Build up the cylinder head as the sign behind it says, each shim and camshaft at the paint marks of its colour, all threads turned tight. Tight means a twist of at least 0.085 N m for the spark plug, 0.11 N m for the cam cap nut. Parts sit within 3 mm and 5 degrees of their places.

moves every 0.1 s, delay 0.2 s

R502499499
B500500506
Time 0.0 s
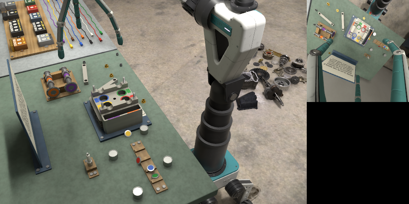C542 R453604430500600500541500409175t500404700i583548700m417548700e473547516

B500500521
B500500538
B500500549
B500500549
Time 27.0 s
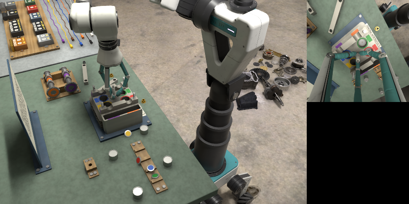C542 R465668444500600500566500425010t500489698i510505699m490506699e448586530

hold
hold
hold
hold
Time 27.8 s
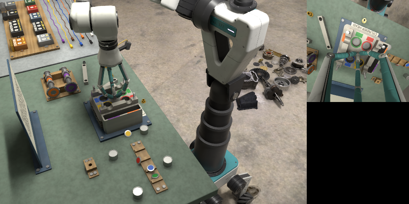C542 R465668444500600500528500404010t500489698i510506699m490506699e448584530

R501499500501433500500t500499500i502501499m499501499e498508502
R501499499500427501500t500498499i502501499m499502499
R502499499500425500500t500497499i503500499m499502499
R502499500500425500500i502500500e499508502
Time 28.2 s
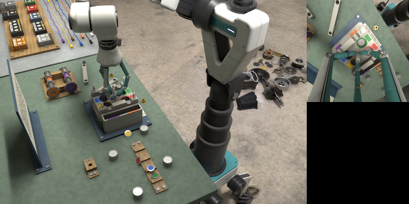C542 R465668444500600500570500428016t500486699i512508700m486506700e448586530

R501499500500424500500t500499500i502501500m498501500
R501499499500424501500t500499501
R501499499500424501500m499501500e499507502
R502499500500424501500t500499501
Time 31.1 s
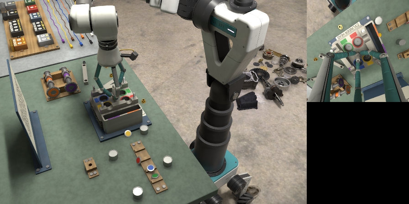C542 R465668444500600500442500419016t500486699i512507700m487507699e445598530

R501499500500540500500t500500499
R501499499500560500500t500507497i489494496m508495497e501494503
R502499499500571500500t500515494i478489492m515489493
R502499499500575500500t500516494i478490491m515489492
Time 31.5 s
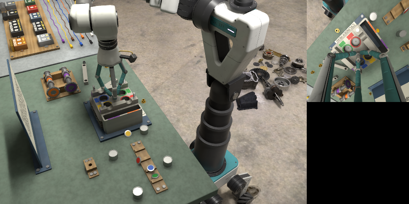C542 R465668444500600500422500438014t500487700i513506700m490507700e445597530

R502499500500576500500t500517493i477489490m518488491e501496505
R502499500500576500500t500519493i475487489m521487490
R501498500500576500500t500521492i473486487m523485488
R501499500500576500500e502494504
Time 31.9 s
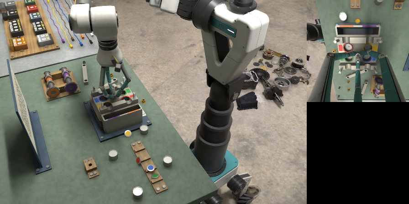C542 R465668444500600500402500520010t500489699i511506699m490506699e446596530

R501499500500576500500
R501498500500576501500t500520492
R501498500500576500500
R501498500500576500500e502494503
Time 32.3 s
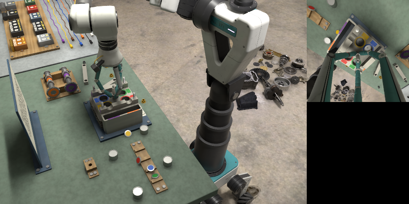C542 R465668444500600500444500583010t500489699i510505699m490506699e446593530

R501498500500577500500
R501498500500577500500
R502498500500576500500e502494502
R502498500500576500500
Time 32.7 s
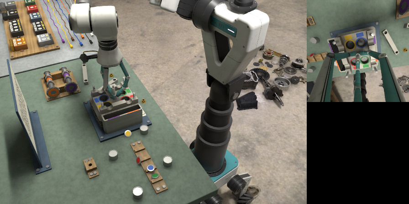C542 R465668444500600500540500592010t500489699i510506699m490506699e446592530

R502498500500576500500
R502498500500576500500e502493503
R502498500500576500500
R502498500500576500500
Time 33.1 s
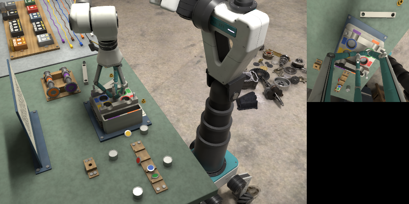C542 R465668444500600500596500527010t500489699i510506699m490506699e447590530

R502498500500576500500e502494502
R502498500500576500500
R502498500500577500500e503491501
R502498500500563500500
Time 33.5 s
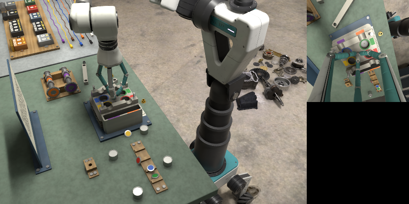C542 R465668444500600500582500442010t500489699i510506699m490506699e447587530

R502498500500540500500i475485488m524485488
Rt500517494i478487490m520487490
Rt500514495i482489492m517489492
hold
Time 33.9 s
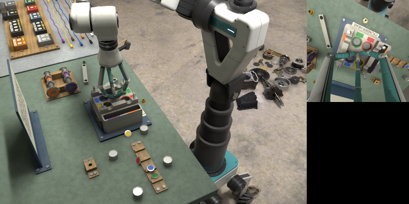C542 R465668444500600500529500404010t500489699i510506699m490506699e448584530

hold
R501498500500497500500t500510497i486492495m513492495
R501498500500490500500t500504499i495497498m504497498
R502498500500470500500t500499500i501500500m499500500
R502499500500448500500t500499500i501500500m499501500
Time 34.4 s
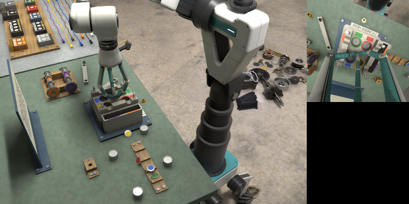C542 R465668444500600500527500404010t500489699i510506699m490506699e448584530

R501499500500433500500t500498500i502500500m499501500e499507503
R501499499500426500500t500498500i502501500m499502500
R501499499500424501500t500497499i503501499m498502499
R502499500500424501500m499502499
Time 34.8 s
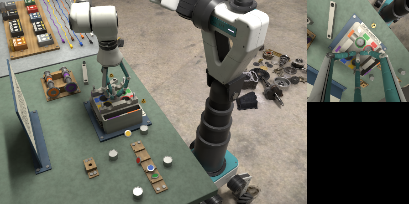C542 R465668444500600500569500428015t500486699i512508700m487506699e448586530

R501499500500424501500t500499500i503501500m499501500e499508503
R502499500500424500500t500499501
R502499499500423500500t500499501m499500501
R502499499500423500500e499507503
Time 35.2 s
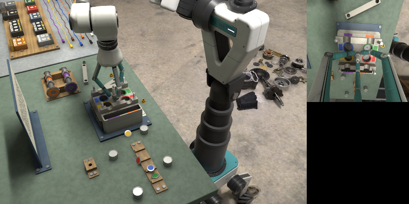C542 R465668444500600500600500508021t500484698i515509699m485509699e447589530

R501499500500423501500t500499500
R501499500500424501500
R502498500500424500500e499508504
R502498500500424500500
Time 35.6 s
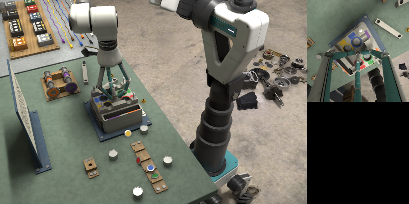C542 R465668444500600500555500583023t500483699i516509699m484509700e447591530

R501499500500423500500e500506502
R501499500500423501500
R501499499500423501500
R502499500500424500500e500506503
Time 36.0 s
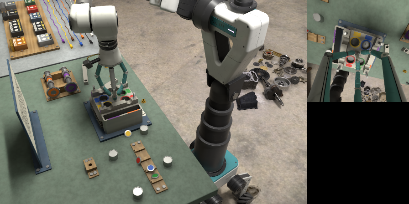C542 R465668444500600500470500595023t500482699i516509699m484509700e446593530

R502499499500424500500
R502499500500424500500
R502499500500423500500e499505502
R501499500500423500500
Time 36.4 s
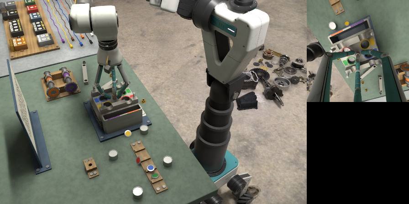C542 R465668444500600500407500536023t500482699i516509699m484509700e446595530

R501499500500423500500
R501498500500428500500
R501499499500448501500
R501499499
